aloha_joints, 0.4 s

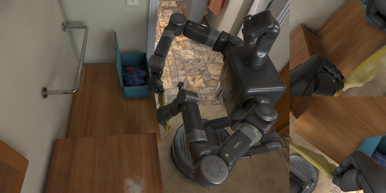R joints 108 25 -101 98 100 -84 65, 422 -59 157, -64 -7 -77, 76 8 -64, 0, tips 15 41 124, 21 52 126, 4 49 125, -12 47 121, -27 49 109. L joints 95 45 -86 130 63 -90 85, 412 125 158, -18 0 -98, -98 0 18, 0, tips 14 -37 125, 22 -51 126, 3 -49 126, -13 -47 122, -28 -49 109. Torso joints 198. Base. Camera 544 628 1021, -2 -60 -80, -100 -1 3
[1.665, 0.778, -1.503, 2.269, 1.101, -1.578, 1.477, 0.00, 0.014, -0.037, 0.125, 0.022, -0.051, 0.126, 0.003, -0.049, 0.126, -0.013, -0.047, 0.122, -0.028, -0.049, 0.109, 1.881, 0.444, -1.761, 1.711, 1.749, -1.458, 1.132, 0.00, 0.015, 0.041, 0.124, 0.021, 0.052, 0.126, 0.004, 0.049, 0.125, -0.012, 0.047, 0.121, -0.027, 0.049, 0.109, 0.198, 0.000, 0.000, 0.000]

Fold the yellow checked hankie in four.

[1.593, 0.790, -1.544, 2.338, 1.031, -1.572, 1.543, 0.00, 0.018, -0.067, 0.113, 0.020, -0.036, 0.119, 0.005, -0.039, 0.121, -0.013, -0.048, 0.122, -0.028, -0.049, 0.109, 1.873, 0.489, -1.822, 1.902, 1.604, -1.348, 1.288, 0.00, 0.018, 0.067, 0.112, 0.020, 0.034, 0.119, 0.005, 0.042, 0.122, -0.012, 0.047, 0.121, -0.027, 0.049, 0.109, 0.197, 0.000, 0.000, 0.000]
